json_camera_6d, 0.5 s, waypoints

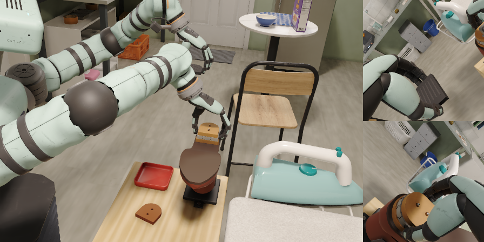R 69 27 938, -5 86 50, 98 14 -15, 51, tips 13 7 104, 18 71 105, 4 71 105. L 35 -148 1045, -5 86 50, -98 -14 15, 43, tips 13 -11 104, 17 -66 105, 3 -66 105. Base. Camera 673, 5 -86 -50
{"right": {"position": [0.069, 0.027, 0.938], "rotation": [0.200, -0.485, 0.851, 0.978, 0.144, -0.148], "gripper": 0.051, "thumb": [0.013, 0.007, 0.104], "index": [0.018, 0.071, 0.105], "middle": [0.004, 0.071, 0.105]}, "left": {"position": [0.035, -0.148, 1.045], "rotation": [-0.202, 0.484, -0.852, -0.978, -0.144, 0.150], "gripper": 0.043, "thumb": [0.013, -0.011, 0.104], "index": [0.017, -0.066, 0.105], "middle": [0.003, -0.066, 0.105]}, "base": [0.000, 0.000, 0.000]}

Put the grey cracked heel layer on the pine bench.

{"right": {"position": [0.070, 0.014, 0.930], "rotation": [0.200, -0.485, 0.851, 0.978, 0.144, -0.148], "gripper": 0.034, "thumb": [0.014, 0.024, 0.102], "index": [0.018, 0.061, 0.105], "middle": [0.004, 0.064, 0.104]}, "left": {"position": [0.035, -0.148, 1.045], "rotation": [-0.202, 0.484, -0.851, -0.978, -0.144, 0.150], "gripper": 0.027, "thumb": [0.014, -0.030, 0.101], "index": [0.017, -0.054, 0.103], "middle": [0.003, -0.059, 0.103]}, "base": [0.000, 0.000, 0.000]}
